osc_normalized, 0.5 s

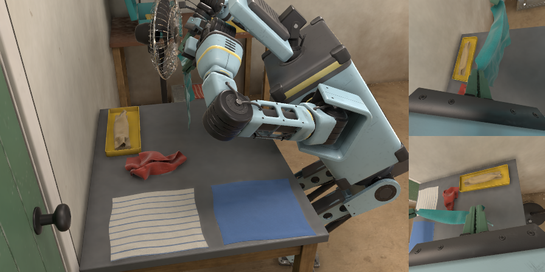R 532 -182 1059, 55 38 -75, 36 -91 -20, 2. L 498 17 1061, 53 -47 -71, -84 -19 -50, 2. Base. Camera 382 1228 1554, 4 -85 -53, -100 -4 -2

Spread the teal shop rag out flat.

[0.000, 0.000, 0.000, 0.000, -0.014, 0.002, 0.94, 0.000, 0.000, 0.000, 0.000, 0.000, 0.000, 0.93, 0.000, 0.000, 0.000]
